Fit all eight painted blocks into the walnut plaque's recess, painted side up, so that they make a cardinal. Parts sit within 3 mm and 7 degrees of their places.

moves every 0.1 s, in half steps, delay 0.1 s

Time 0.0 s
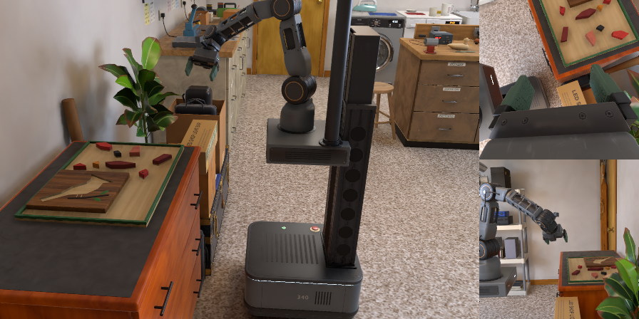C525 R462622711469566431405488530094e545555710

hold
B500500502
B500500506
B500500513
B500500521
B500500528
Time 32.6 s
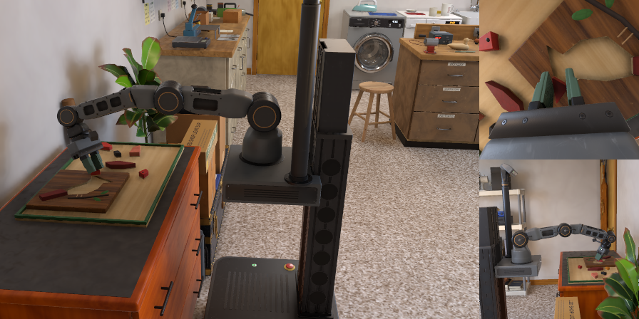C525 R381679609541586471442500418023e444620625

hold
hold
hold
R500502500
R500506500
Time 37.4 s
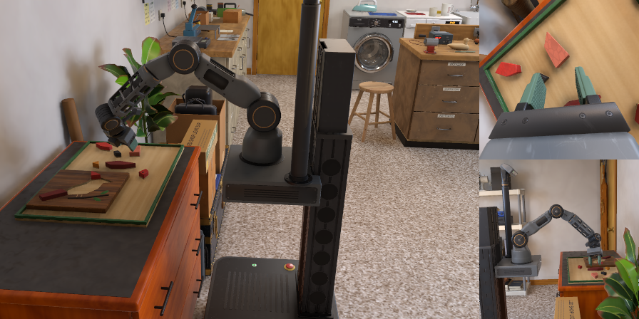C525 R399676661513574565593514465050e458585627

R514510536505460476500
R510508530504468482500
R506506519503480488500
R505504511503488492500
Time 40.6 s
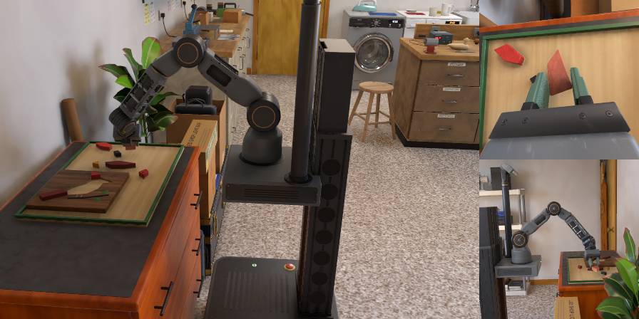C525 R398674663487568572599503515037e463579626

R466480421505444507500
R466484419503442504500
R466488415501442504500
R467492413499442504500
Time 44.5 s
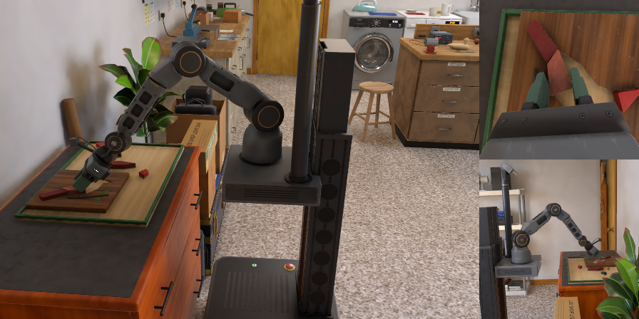C525 R371681587430571487482500598037e461584609

R500504500
hold
hold
hold
R500500500500500500510
R500500500500500500505
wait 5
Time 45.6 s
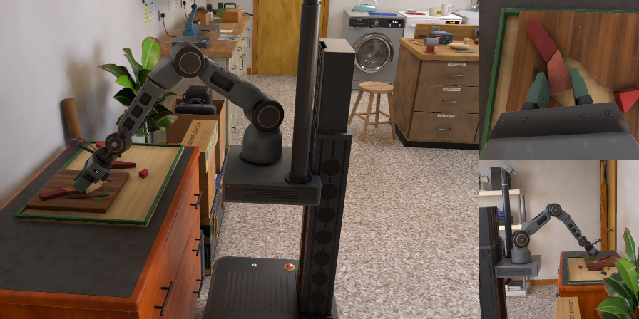C525 R371682587430570487482500598037e461584609

hold
hold
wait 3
R500494500
R500486502500500500503
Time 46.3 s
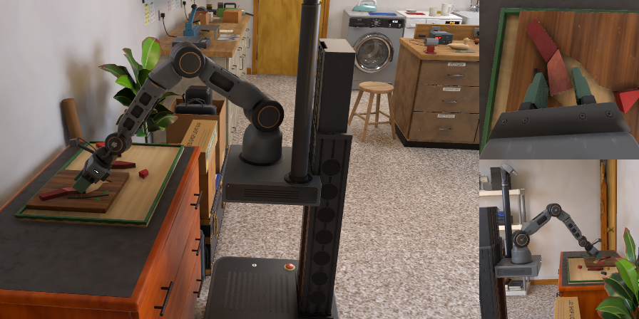C525 R371682587430571487482500598042e461584609

R505474505498504500500
R515466512496510499500
R529468526492520501500
R543476540490532501503
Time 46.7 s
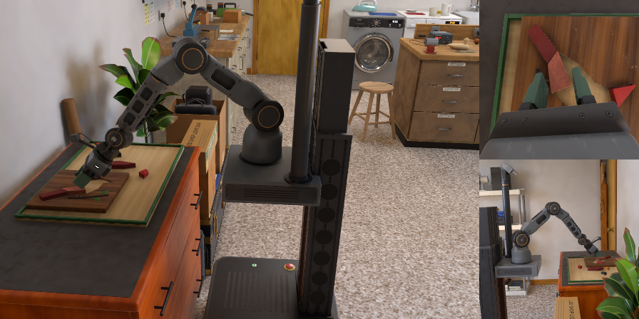C525 R373676588430570489487502599045e465579610

R555484547490540501500
R558490550492542499500
R560496552494542499500
R562500554496544499500
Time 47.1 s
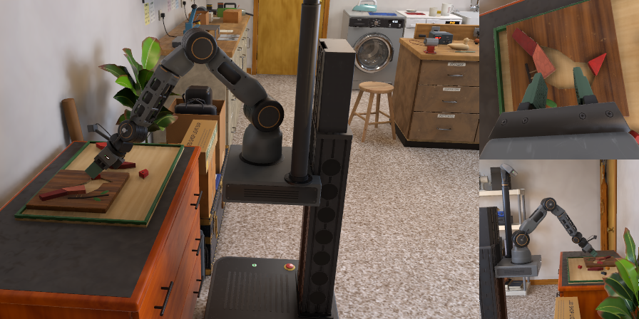C525 R385673599429570505515509598045e472572611

R562504554498546498500
R564506554501548496500
R564508554502548496500
R564510554503548494500
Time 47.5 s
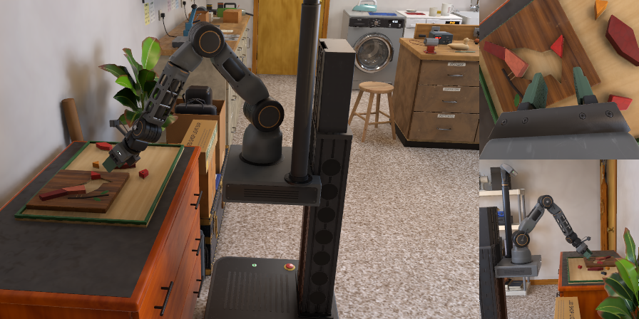C525 R398674610435571527547510588045e477568611

R564512554505548493500
R562514550505546491500
R553514543505540491500
R542514534505532493500
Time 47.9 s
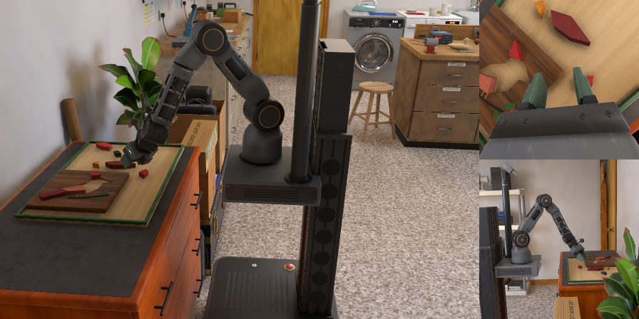C525 R410676620449573546571506570045e478568611

R529512524503522494500
R516508514503514494500
R507504507
hold
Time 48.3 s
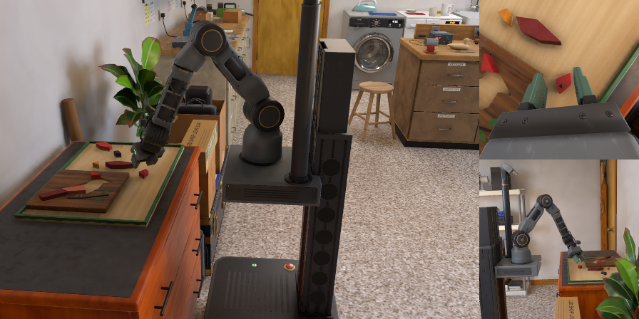C525 R417678625461574555582501557045e477568611

hold
hold
R495506507500502500500
R492514513500504500500
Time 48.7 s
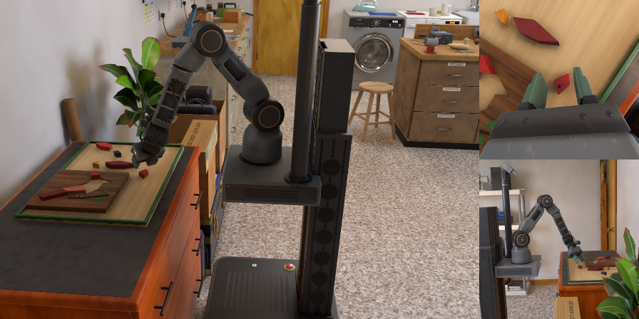C525 R417679626462574556583500556045e476569611

R490520515
R493520511500502500500
R497518506
R500518502
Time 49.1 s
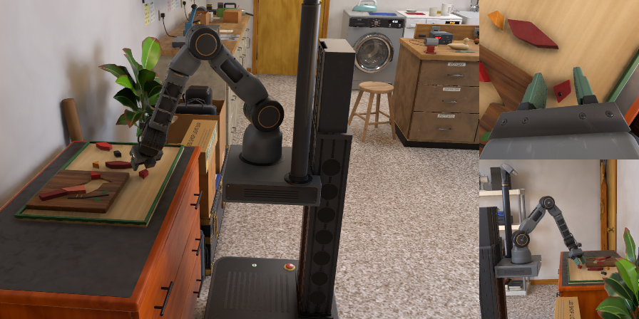C525 R415683628464574557584500554045e472572611

R500514500
R500510500
hold
hold
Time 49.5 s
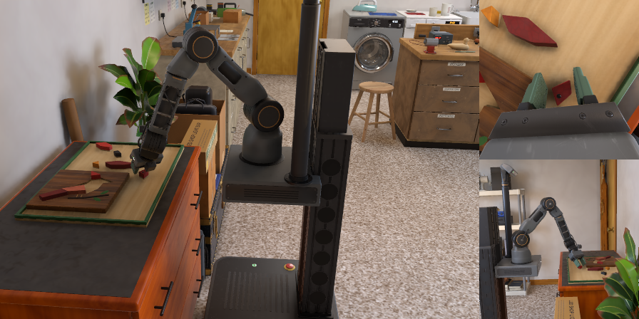C525 R415685628463574557584500554045e471573611

R500500500500500500483
hold
hold
hold
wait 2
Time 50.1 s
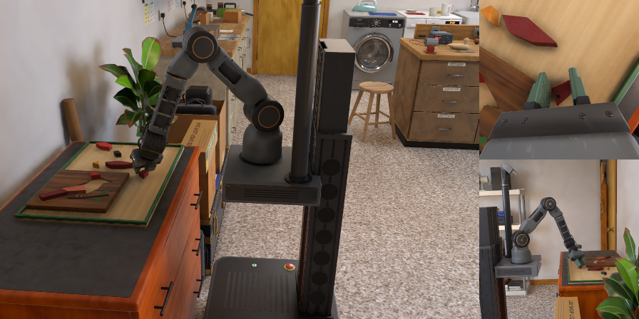C525 R415685628464574557584500554032e471573611

hold
R500500500500500500496
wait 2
R500490500
R498478500498498500500
R493464495496490499500
R483456490492478499500
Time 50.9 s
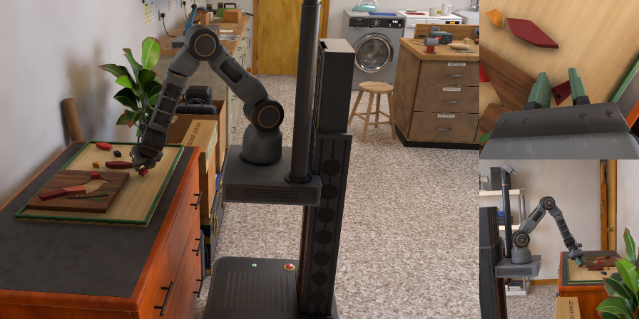C525 R414681628462575555582500557032e474570612

R470460482488462497500
R463470475485450494500
R459480473487442492500
R459486473489440495500
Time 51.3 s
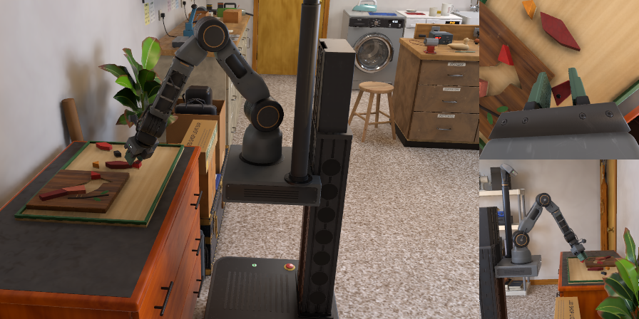C525 R407674623450581533559504581032e480565617

R461490473491440495500
R461492473492440497500
R461494473494440499500
R465498473494440499500
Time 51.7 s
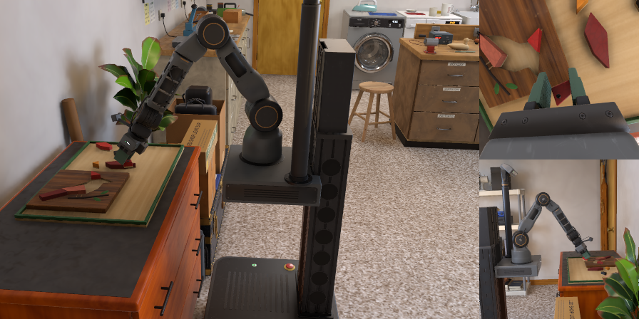C525 R399673617444583504519507598032e479565621

R465498473496442499500
R465496475496442503500
R465498475495442505500
R465498475497440506500
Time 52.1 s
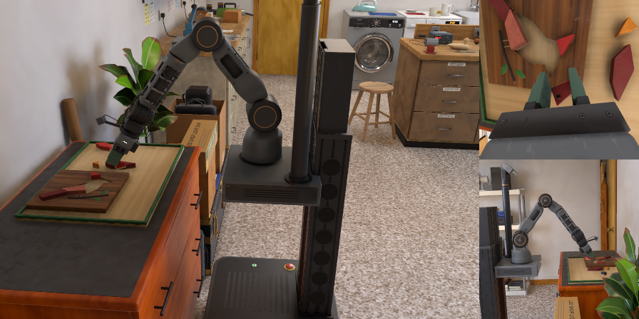C525 R392672612446582482481510598032e476567623

R469500476497440506500
R469502478497442508500
R469504478497442512500
R471506478498440512500
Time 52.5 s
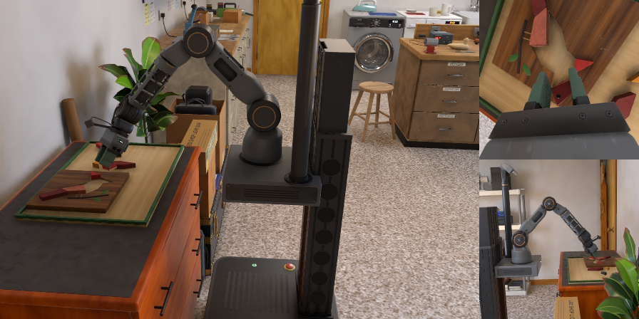C525 R385673607457579456437508577032e467575627

R472506478498442512500
R474506481498446512500
R478508483498454512500
R483508488499462510500
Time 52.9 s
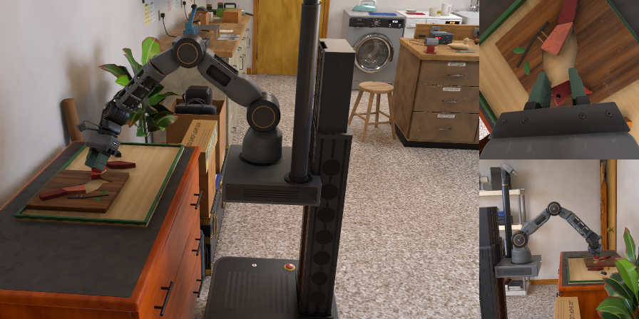C525 R379674602471575441411502546032e459583629

R489508493499474508500
R493506495499484504500
R496504498498492502500
hold
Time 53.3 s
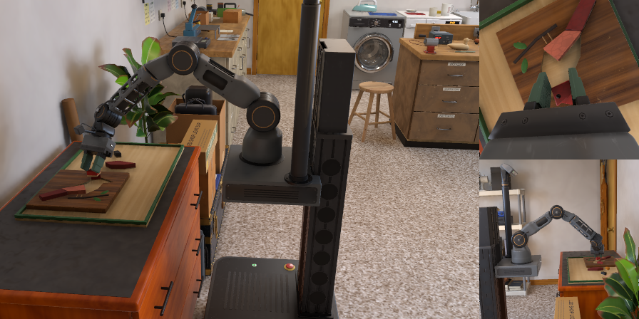C525 R377675601477574437406499533032e457587629

R500500500
hold
hold
R500502500
R500506500
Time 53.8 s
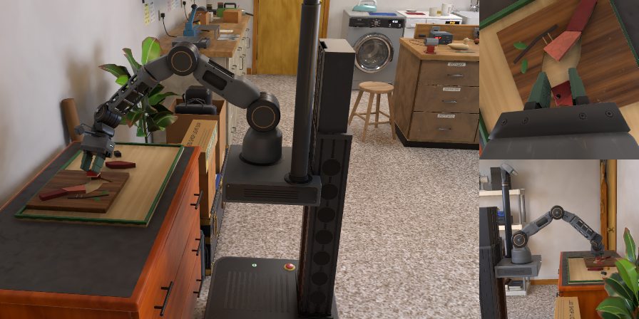C525 R377676601477574436406499533032e456588629

R498508500502502500500
R498506500
R500506498500500500500
R502508500
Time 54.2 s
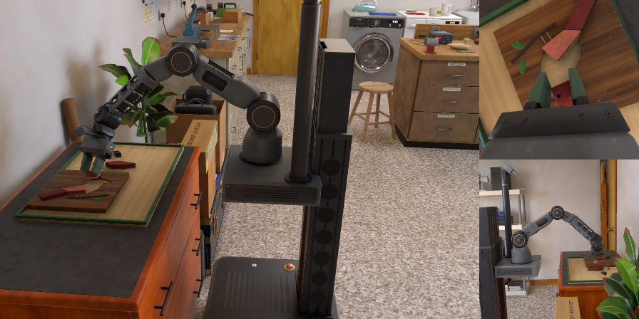C525 R377677601476574437406499534032e456589629

R500508500
R500510500
R500510500
R500510500
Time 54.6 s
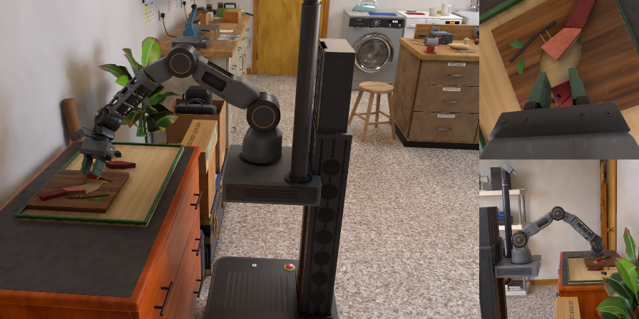C525 R377679601477574437406499533032e455590629

R500508500
R500508500
R500506502
R500506502
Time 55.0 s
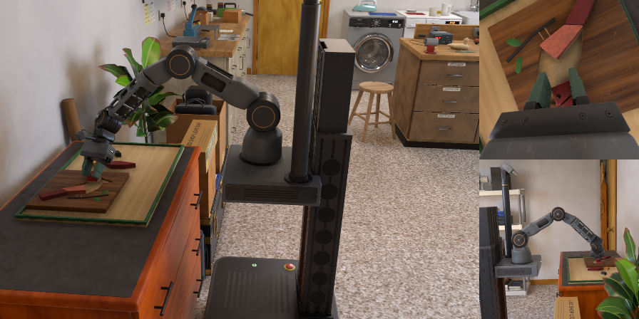C525 R377681601476574437406499534032e454591629

R498506502
R498506502
hold
hold
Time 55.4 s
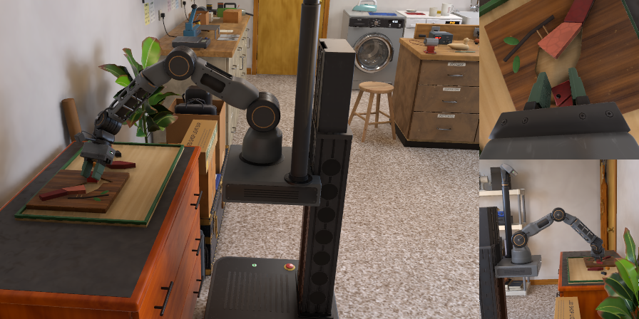C525 R377682601476574437406499534032e454592629

R500500500
hold
hold
R500500500500500500510
R500500500500500500506
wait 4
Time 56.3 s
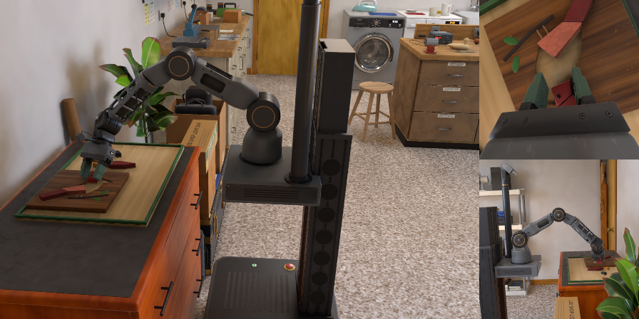C525 R377682601476574437406499534040e454592629

hold
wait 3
R500492500
R500482502
R500470512500504502500
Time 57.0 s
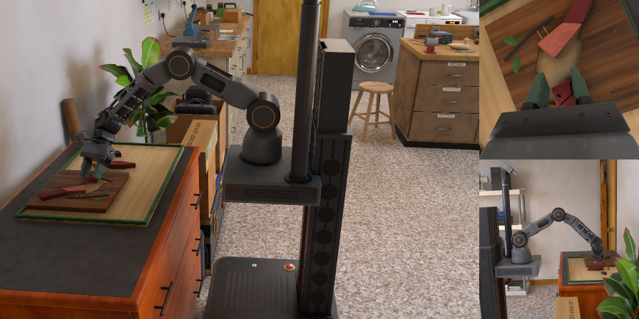C525 R377680601476574437406499534038e454591629

R496464528498512502500
R493466556496522503500
R490478579494532503500
R490492592492536503500
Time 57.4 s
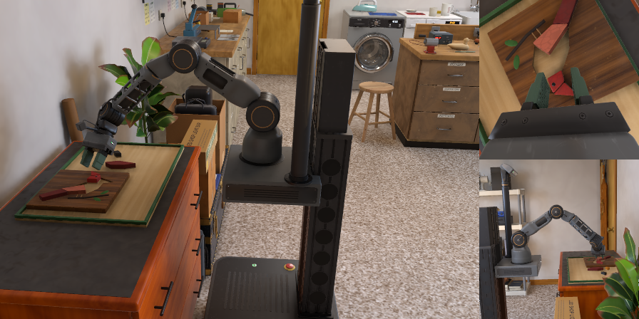C525 R376674610468572438410498544038e457587632

R488500593493538505500
R488508593496536503500
R491512590496534503500
R492516576496530501500
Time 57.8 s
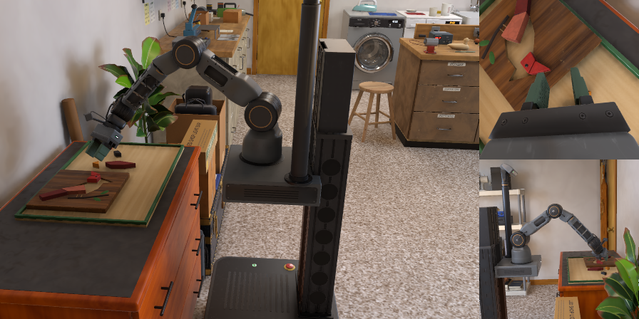C525 R373675630450568446425498567038e460585640

R495516558498524502500
R495512538500514500500
R497506522500508500500
R499502510
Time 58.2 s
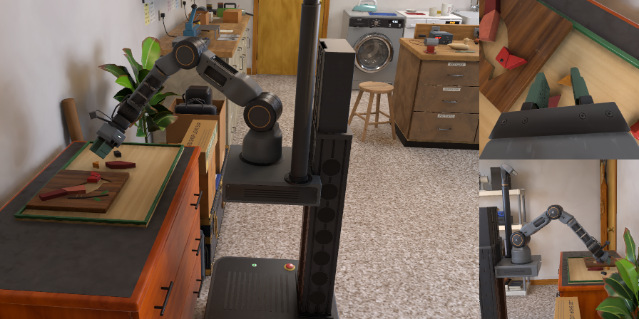C525 R372678641442567453436499577038e460587646

R499502504500502500500
hold
R500500500
R500500498
R493506493
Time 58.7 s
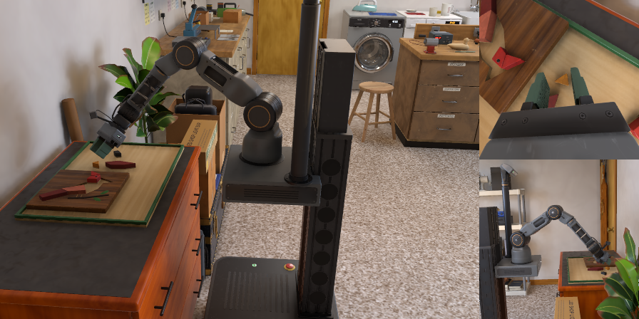C525 R372678641442567454437499578038e460587646

R485514488500498500500
R486520486
R489520491
R495518495
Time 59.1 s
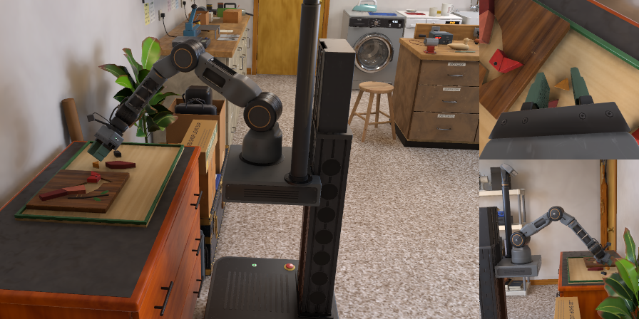C525 R370681639442567453436499577038e457590645

R496516498
R500514500
R500510500
hold
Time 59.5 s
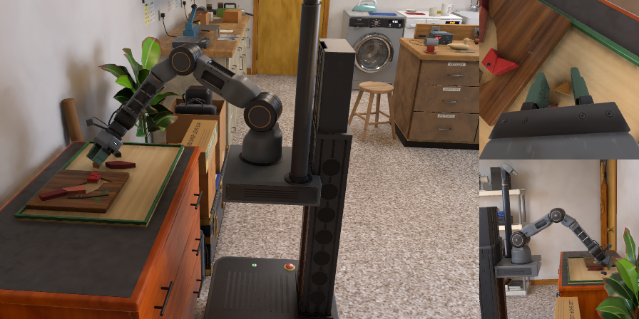C525 R369684639442567453436499577038e456592645

R500500500
R500500500500500500485
hold
hold
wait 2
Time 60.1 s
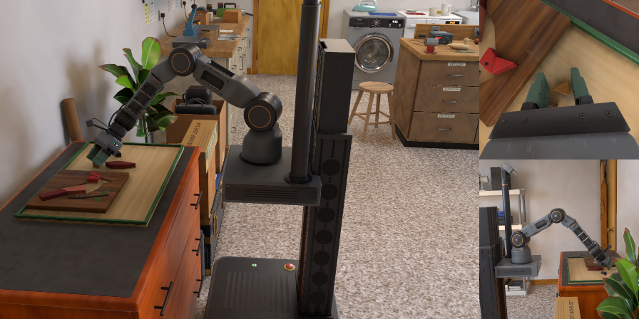C525 R369685639442567453436499577031e456592645

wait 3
R500500500500500500496
hold
hold
R500492500
R502480498500498500500
R505462491500494500500
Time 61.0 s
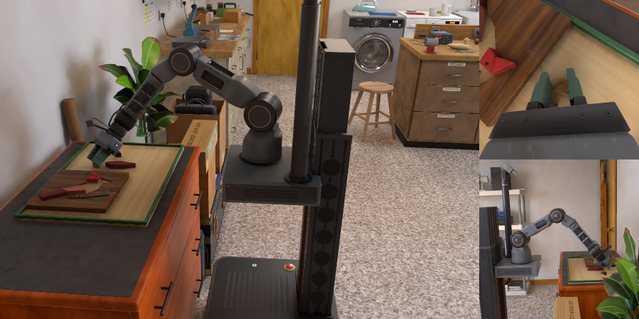C525 R369683639442567453436499577027e457591645

R511452477500488502500
R524454451502476502500
R540464424502462502500
R548478409502452502500
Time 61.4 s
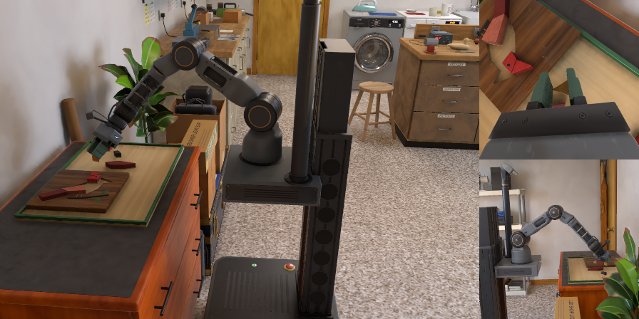C525 R373674631448567447427498568027e460584641

R550492406502448500500
R550506408500448498500
R549514411498450498500
R543520427498458498500
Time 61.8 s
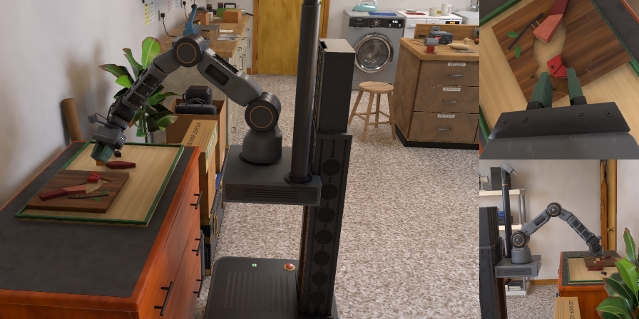C525 R383673612470567432407497537027e460584635

R533522444498468498500
R520518466498478498500
R510514481500488498500
R505508493500496498500
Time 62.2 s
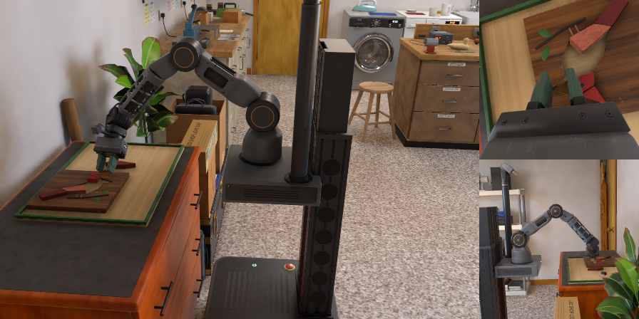C525 R390677601486567427401498517027e457586632

hold
hold
hold
R498502500
R498506500
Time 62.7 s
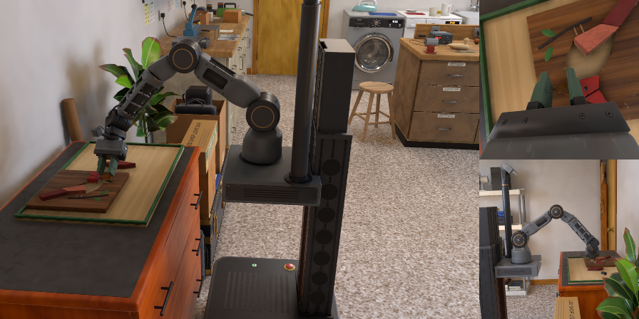C525 R390678601487567427401499516027e457587632

R498508500
R500508500
R500508500
R500508500
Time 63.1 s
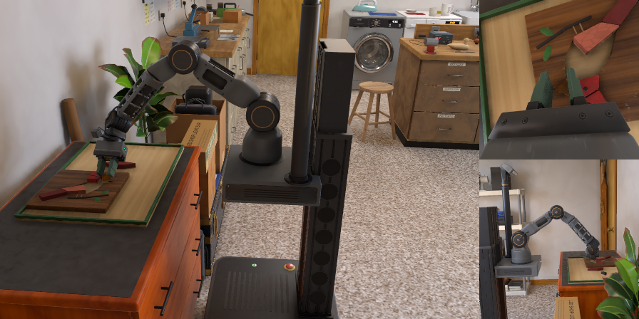C525 R390679601487567427401499516027e457587632

R502506500
R504506501
R504506501
R502506500
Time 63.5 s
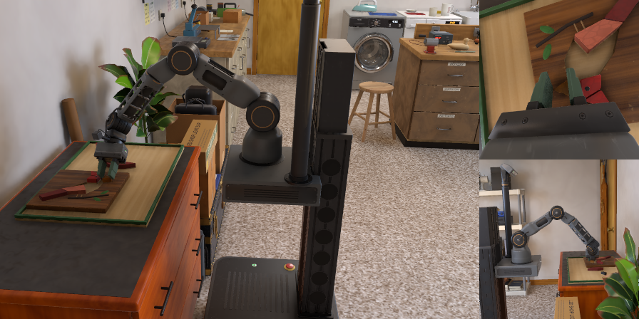C525 R390681601487567427401499516027e456588632

hold
R500502500
hold
hold
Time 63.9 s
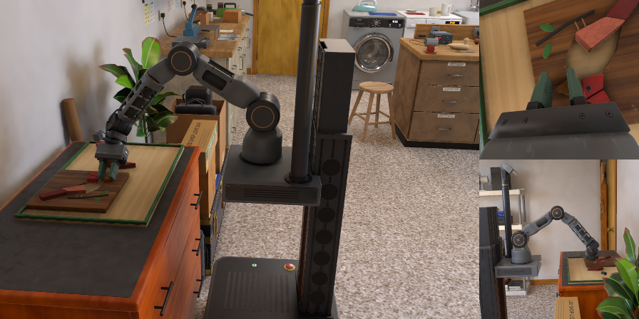C525 R390682601487567427401499516027e456589632

R500500500500502500510
R500500500500502500505
hold
hold
hold
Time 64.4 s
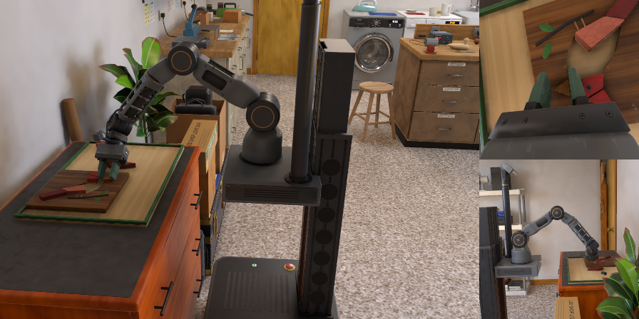C525 R390682601487567427401499517032e456588632

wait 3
R500492500
R500480502500502500517
R494470515502510498500
R490466531506524497500
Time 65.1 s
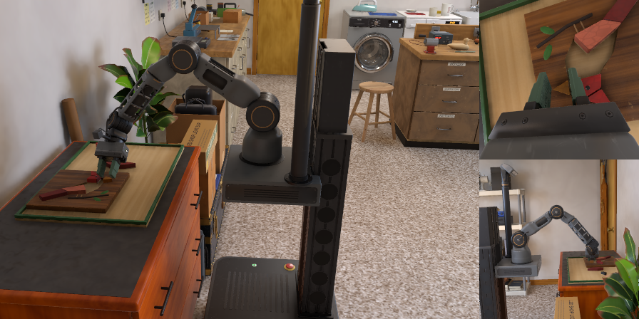C525 R390678602485567428402499520032e458586632

R484470550509540495500
R478478562511552495500
R475486571509556495500
R477490574509558495500
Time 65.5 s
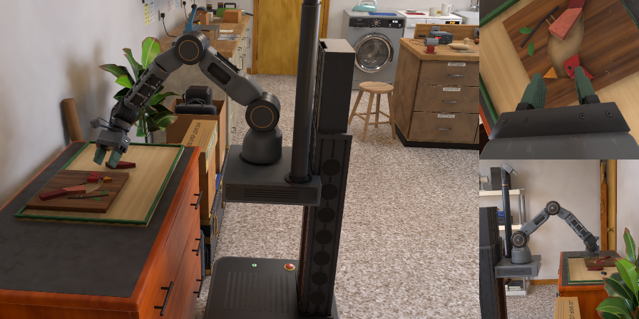C525 R386674612467572439412500547049e462580634

R477494574509558495500
R476496576507560495500
R478498576507560495500
R478500578506558497500
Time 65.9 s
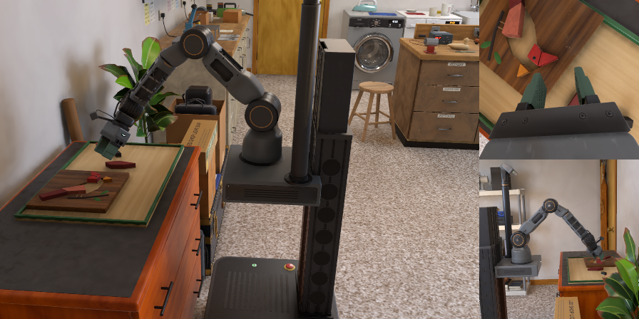C525 R381672630447577464445500583049e467575637

R478500578506558499500
R478502580504558501500
R480502578504560502500
R480504580504560502500
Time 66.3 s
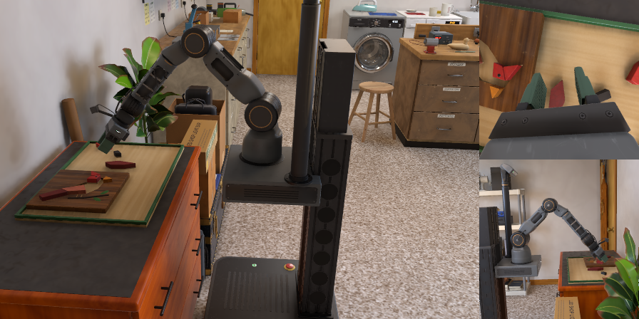C525 R377673645438577488479498598049e468575638

R480504580503558504500
R480506580503558506500
R480506580505560509500
R480508578505558511500
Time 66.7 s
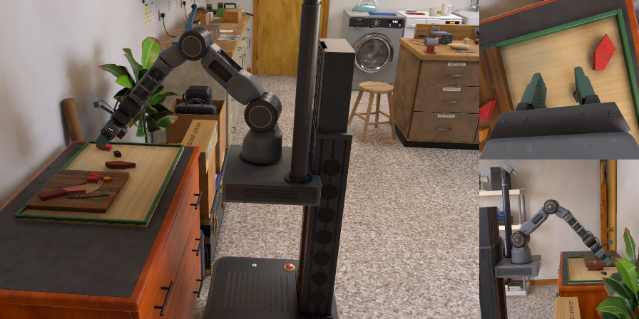C525 R373674664437575521528496596049e464579640

R480508578504556513500
R483510574504554513500
R486512563503546510500
R490512547503536508500
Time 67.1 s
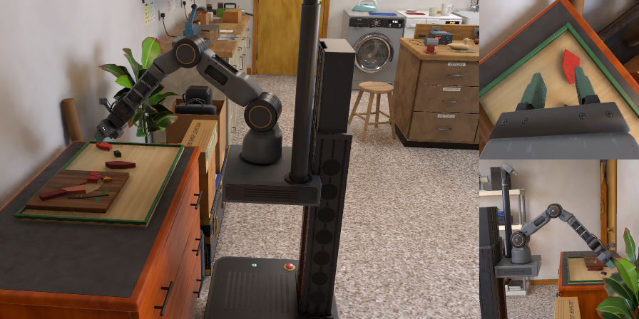C525 R369676680444569546562498578049e459586641

R492510533503526506500
R496508520501516504500
R497504508
hold
